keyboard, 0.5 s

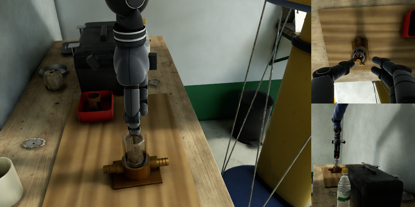R -48 349 463, 1 100 1, 0 -1 100, 47, tips 0 -35 176, 15 34 178, -15 34 178. Camera 531, -1 56 83, 100 1 0

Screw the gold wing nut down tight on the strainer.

> a16 f4 w5 q4 z3 thumb 0 -1 1
